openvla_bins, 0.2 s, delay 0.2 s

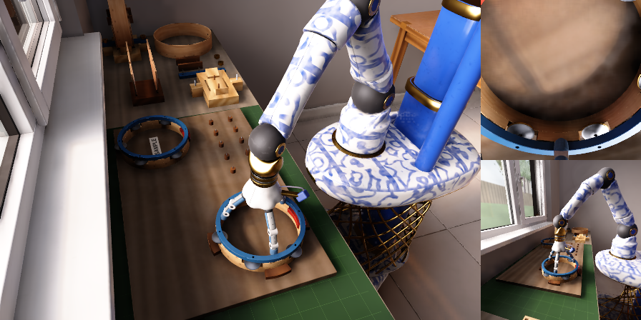R 48 153 871, -2 75 66, -66 49 -58, 142, tips 0 -93 142, 77 46 142, -77 45 143. Base. Camera 758, 1 -75 -67

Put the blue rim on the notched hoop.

128 126 127 128 128 128 243 128 128 128 127 128 128 129 128 128 128 128 128
